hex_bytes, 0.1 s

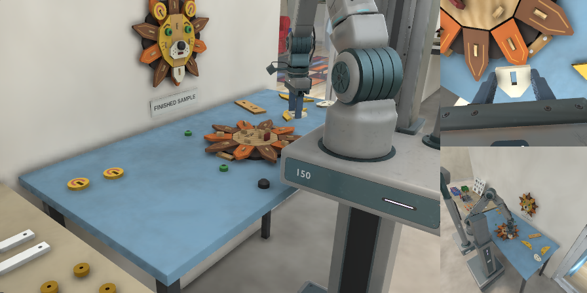R 244 398 1220, 0 100 1, -16 -1 99, 53. Base. Camera 1302, 0 39 92, 100 1 0

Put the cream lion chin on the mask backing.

8686C38007FA80B9ED9C9800800800
